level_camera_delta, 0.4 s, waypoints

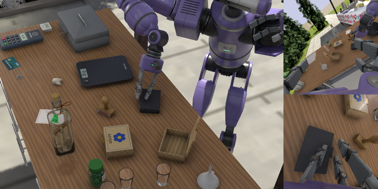R 21 1168 1306, -25 83 -50, -97 -25 6, 31. L 460 846 1277, -88 28 -39, -28 36 89, 128. Camera 2231, 1 67 74, 100 -1 0

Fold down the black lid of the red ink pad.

R498507501501500500501 L499500500
